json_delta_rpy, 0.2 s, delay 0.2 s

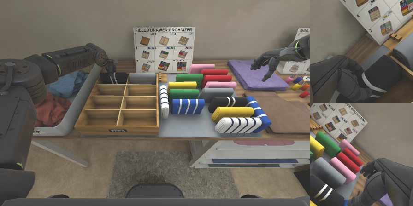R 524 -419 261, 0 0 -100, 100 0 0, 63, tips 12 1 105, 18 77 106, 4 77 106, -10 77 102, -23 78 90. L 719 253 107, -4 0 -100, -100 -1 4, 33, tips 13 -15 105, 18 -61 105, 4 -61 105, -10 -60 102, -23 -56 92. Base. Head 0 50. Camera 131 -1 547, 64 0 -77, 0 -100 0

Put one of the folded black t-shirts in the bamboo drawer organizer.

{"right": {"grip": 0.77}, "left": {"position": {"x": -0.6, "y": 0.3, "z": 2.9}, "grip": 0.39, "thumb": {"thumb_x": -1.0, "thumb_y": 12.1, "thumb_z": 2.0}, "index": {"index_x": 0.0, "index_y": -7.0, "index_z": 1.0}, "middle": {"middle_x": -0.2, "middle_y": -4.4, "middle_z": 1.0}, "ring": {"ring_x": 0.0, "ring_y": -2.0, "ring_z": 0.0}}}
